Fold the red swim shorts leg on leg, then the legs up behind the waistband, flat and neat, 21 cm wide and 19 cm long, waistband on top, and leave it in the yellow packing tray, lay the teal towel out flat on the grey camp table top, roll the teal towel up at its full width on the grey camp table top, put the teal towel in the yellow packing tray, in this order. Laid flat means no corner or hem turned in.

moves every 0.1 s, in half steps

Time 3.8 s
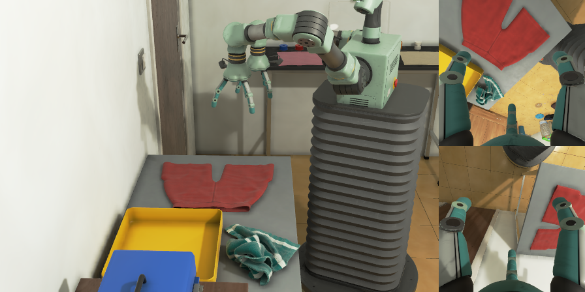C526 R532707795500600500457500410142t500418647i571541647m429541647e571661852 L511686708500600500543500590142t500582647i571459647m429459647e566610666

R502498501 L504496501
B500503502
B499510509
B498521518
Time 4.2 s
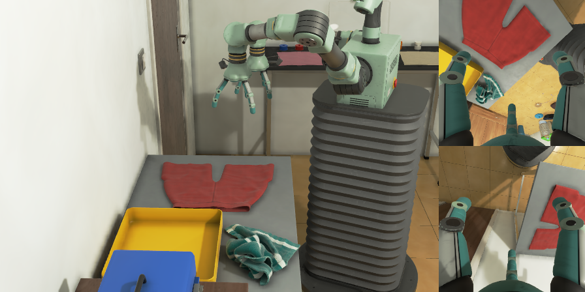C526 R531707792500600499459499409142t500418647i571541647m429541647e570661850 L511685705500600500541500591142t500582647i571459647m429459647e566610664

B497531526
B497541533
B496548540
L500500494 B495554545
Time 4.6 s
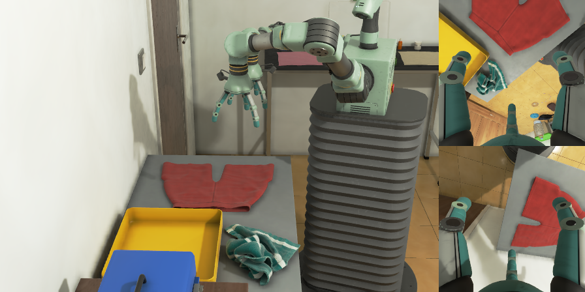C526 R523707763500600500468500405142t500418647i571541647m429541647e557660828 L512686674500600500532500595142t500582647i571459647m429459647e570611642

B494556548
R507496502 B494558549
B494557548
R505496505 B494554545
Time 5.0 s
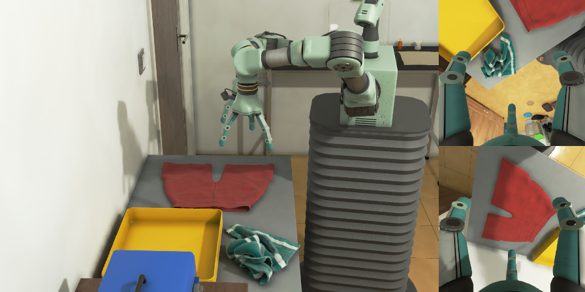C526 R517707723500600500482500402142t500418647i571541647m429541647e541660793 L518686633500600500518500598142t500582647i571459647m429459647e581610611

B495549542
B496543537
B497535529
B498526521
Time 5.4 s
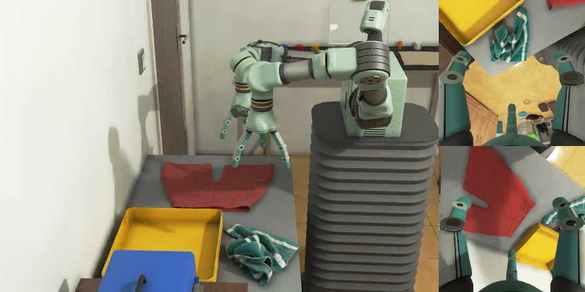C526 R516707696500600500491500400142t500418647i571541647m429541647e533661765 L526686607500600501509499600142t500582647i571459647m429459647e592610588

B499515512
hold
hold
hold
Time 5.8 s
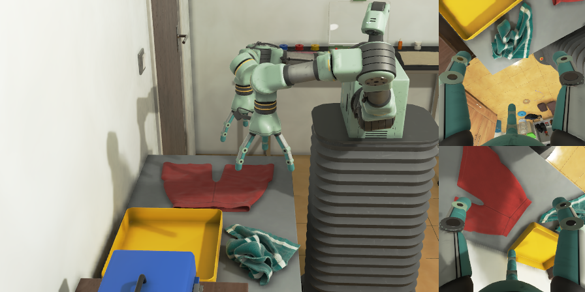C526 R516707691500600500493500400142t500418647i571541647m429541647e532661759 L528685603500600500507500600142t500582647i571459647m429459647e594610583

L502498499
hold
hold
hold
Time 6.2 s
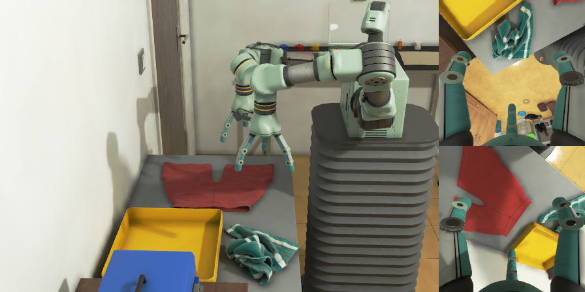C526 R516707690500600500493500400142t500418647i571541647m429541647e532660758 L528686602500600500507500600142t500582647i571459647m429459647e594611583

hold
hold
hold
hold
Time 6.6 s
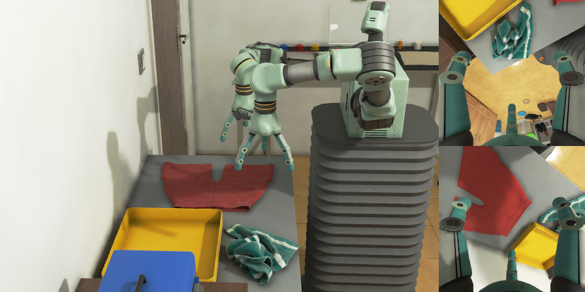C526 R516707691500600500493500400142t500418647i571541647m429541647e532661759 L528686603500600500507500600142t500582647i571459647m429459647e594610583

hold
B502500500
B509500500
R501498504 B518500500
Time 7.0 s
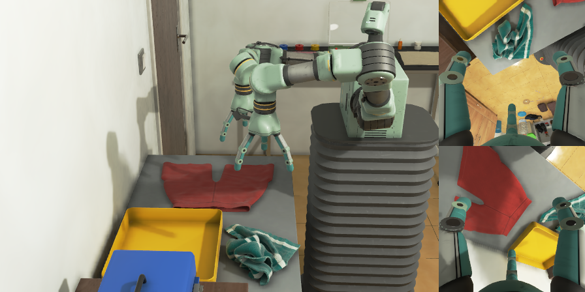C526 R515706691500600500493500400142t500418647i571541647m429541647e530661758 L527685602500600500507500600142t500582647i571459647m429459647e593610583

B521500500
B514500500
hold
hold
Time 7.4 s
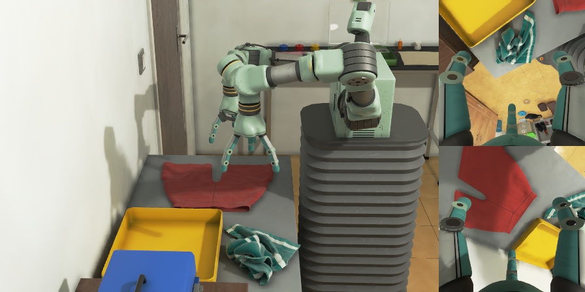C526 R507708692501600500493500400142t500418647i571541647m429541647e524661759 L518687603501600500507500600142t500582647i571459647m429459647e587610584

hold
hold
hold
hold
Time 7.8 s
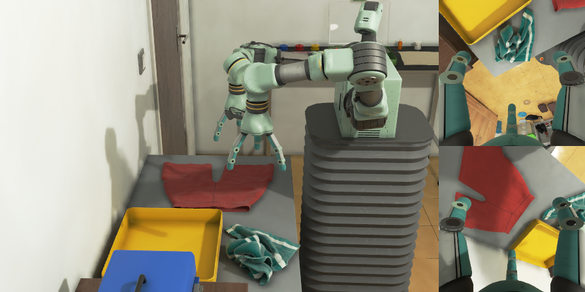C526 R510707691500600500493500400142t500418647i571541647m429541647e525660759 L521686603500600500507500600142t500582647i571459647m429459647e587610584

hold
hold
hold
hold
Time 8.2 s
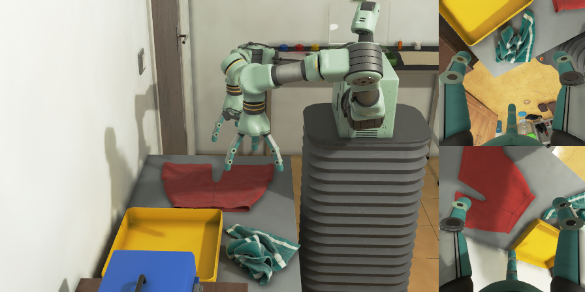C526 R509707691500600500493500400142t500418647i571541647m429541647e525661759 L521686603500600500507500600142t500582647i571459647m429459647e587610584

hold
hold
R499506502 L499504502
R501518502e499520498 L501518502e492520500
